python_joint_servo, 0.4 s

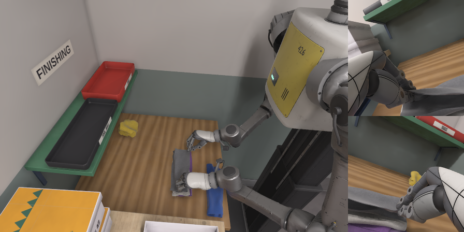R joints -23 16 -43 91 -87 -38 118, 373 -100 66, 50 15 -85, 86 -25 45, 0, tips 18 46 135, 26 53 136, 6 51 134, -11 51 131. L joints -14 20 -49 89 -78 -43 116, 411 103 63, 50 -15 -86, -86 -21 -46, 0, tips 17 -43 136, 27 -53 135, 6 -53 136, -11 -51 132. Torso joints 938. Base. Camera 437 574 885, 3 -75 -66, -100 -8 4
right.servo_j([-0.402, 0.271, -0.747, 1.591, -1.521, -0.657, 2.063])
right.gripper.move(0.000)
right.move_thumb(0.018, 0.046, 0.135)
right.move_index(0.026, 0.053, 0.136)
right.move_middle(0.006, 0.051, 0.134)
right.move_ring(-0.011, 0.051, 0.131)
left.servo_j([-0.245, 0.349, -0.861, 1.553, -1.368, -0.751, 2.033])
left.gripper.move(0.000)
left.move_thumb(0.017, -0.043, 0.136)
left.move_index(0.027, -0.053, 0.135)
left.move_middle(0.006, -0.053, 0.136)
left.move_ring(-0.011, -0.051, 0.132)
torso.move(0.938)
base.move(0.000, 0.000, 0.000)

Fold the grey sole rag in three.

right.servo_j([-0.402, 0.270, -0.746, 1.593, -1.516, -0.656, 2.057])
right.move_thumb(0.019, 0.061, 0.129)
right.move_index(0.023, 0.045, 0.132)
right.move_middle(0.006, 0.051, 0.133)
right.move_ring(-0.011, 0.054, 0.131)
left.servo_j([-0.245, 0.349, -0.858, 1.560, -1.359, -0.749, 2.022])
left.move_thumb(0.019, -0.060, 0.130)
left.move_index(0.023, -0.046, 0.132)
left.move_middle(0.006, -0.050, 0.134)
left.move_ring(-0.011, -0.054, 0.132)
